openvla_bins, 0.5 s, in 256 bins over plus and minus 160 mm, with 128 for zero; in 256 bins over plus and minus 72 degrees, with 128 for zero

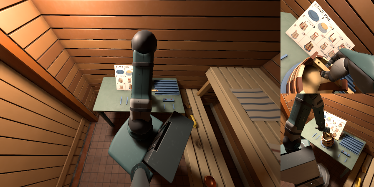R 15 -33 933, 3 56 83, 3 -83 56, 4, tips 15 34 124, 15 62 125, 7 45 63. Base. Head -55 56. Camera 1746, 0 -56 -83

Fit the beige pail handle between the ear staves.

116 128 128 128 126 127 0 128 128 128 128 128 128 128 128 128 128 128 128 128 128
